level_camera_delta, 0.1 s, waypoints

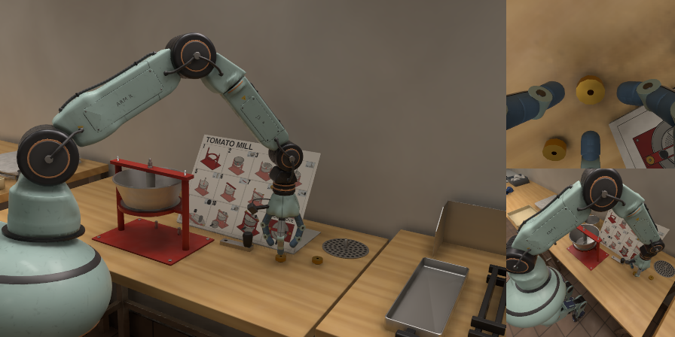R 92 566 1253, 0 100 0, 12 0 99, 50, tips 0 -33 146, 28 17 146, -29 17 146. Base. Camera 616, 1 27 96, 100 -3 0

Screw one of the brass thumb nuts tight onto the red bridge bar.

R501524501501501499496t500504500i497498500m504498500 B501500500
